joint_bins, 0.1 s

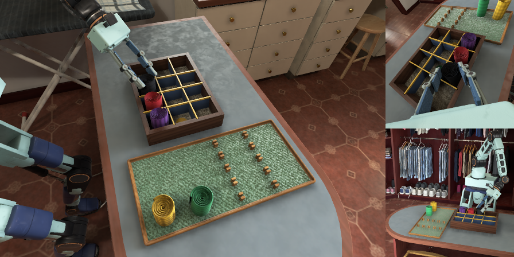R joints -42 38 2 118 107 -48 148, 479 167 101, 53 -46 -71, -65 -76 0, 51. Torso joints 372. Base. Camera 507 -398 567, 14 58 -80, 98 -19 3

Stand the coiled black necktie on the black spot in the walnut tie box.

128 130 128 128 126 129 131 77 128 128 128 128
